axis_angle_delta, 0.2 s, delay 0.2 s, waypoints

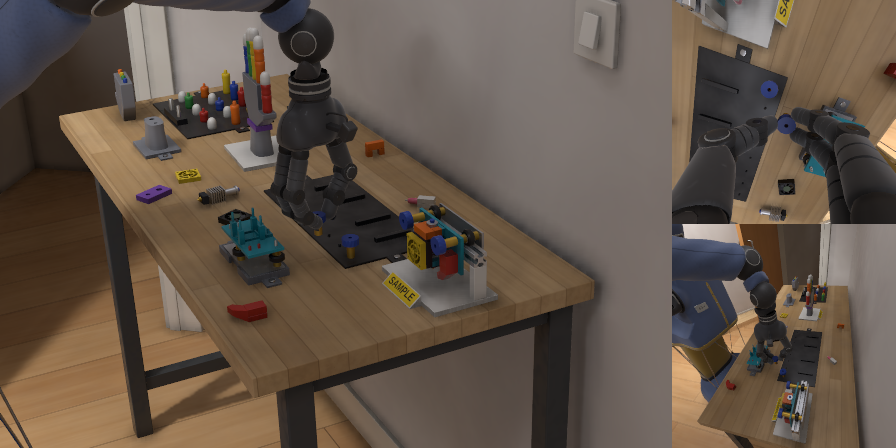R 709 -182 76, 1 0 -100, -89 -47 -1, 15, tips 0 -19 177, 15 18 177, -15 19 178. Base. Camera 449 -1667 759, 17 89 -42, 98 -21 -5

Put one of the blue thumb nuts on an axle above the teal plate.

position: -1.6 -0.6 0.6; rotation: -0.01 0.00 1.00 15.5; gripper: 0.1; thumb: 0.0 0.6 -0.2; index: 0.0 -0.4 -0.1; middle: 0.0 -0.6 -0.2
base: 0.0 0.0 0.0
